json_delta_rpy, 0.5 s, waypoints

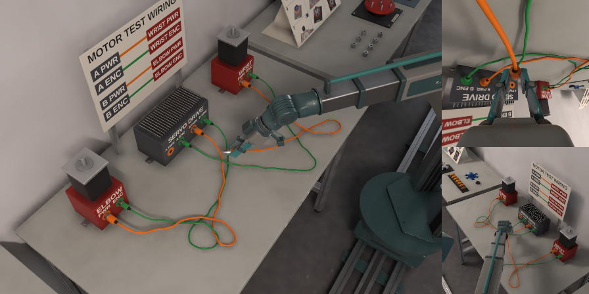R 827 108 75, 61 -1 -79, 1 100 0, 19. Base. Camera 920 973 1152, -3 -63 -77, -100 6 0

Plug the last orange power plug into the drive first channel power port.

{"arm": {"position": {"x": 129.1, "y": 35.6, "z": -4.8}, "rotation": {"roll": 0.2, "pitch": -0.4, "yaw": -36.7}, "grip": 0.00}}
